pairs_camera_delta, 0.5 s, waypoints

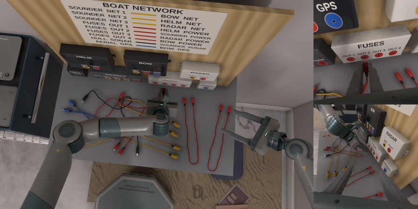R 289 67 1017, -68 -31 66, 55 -82 18, 78. L 33 -60 1219, 7 -54 84, 99 11 -2, 15. Base. Camera 1271, 0 -21 -98

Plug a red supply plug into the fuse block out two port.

R: position x=+0 y=+0 z=+0 | L: position x=+3 y=-21 z=+4 rotation rx=+0.6 ry=+0.0 rz=+0.0 grip=-15 | base forward=+0 left=+0 turn_left=+0.0
